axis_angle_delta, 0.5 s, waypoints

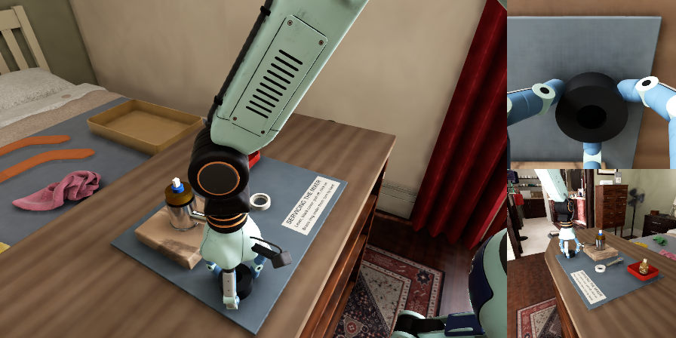R 411 243 24, 0 0 -100, 50 87 0, 51, tips 0 -33 146, 28 17 146, -30 18 146. Base. Camera 198 482 487, 46 -67 -58, -84 -54 -4

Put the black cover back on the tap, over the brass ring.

position: 0.1 0.0 2.1; gripper: 3.6; thumb: 0.0 3.2 -1.5; index: -3.7 -2.2 -2.3; middle: 3.8 -2.4 -2.3
base: 0.0 0.0 0.0
